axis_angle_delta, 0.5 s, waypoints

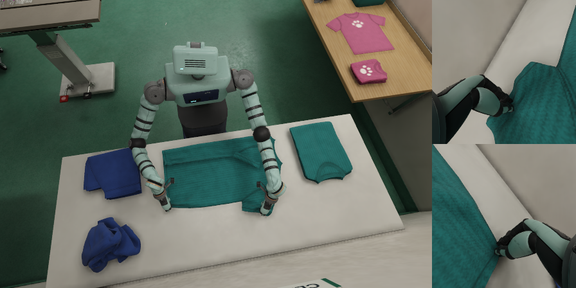R 635 -263 15, 1 0 -100, 99 14 1, 0, tips 13 33 105, 18 43 106, 3 40 104. L 739 222 16, 1 0 -100, -89 46 -1, 0, tips 12 -31 105, 18 -42 105, 4 -41 105. Base. Camera 773 -30 1147, -37 6 -93, 17 99 0

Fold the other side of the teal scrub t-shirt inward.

right position: -1.4 0.0 1.6; rotation: -0.06 -1.00 0.03 3.7; gripper: 0.0; thumb: 0.6 4.1 -2.7; index: -0.4 -2.9 -1.8; middle: 0.2 -1.1 -0.7
left position: -3.0 0.1 3.6; rotation: -0.10 -0.55 0.83 5.2; gripper: 0.0; thumb: 0.7 -4.1 -2.7; index: -0.4 2.8 -1.7; middle: 0.0 1.3 -0.8
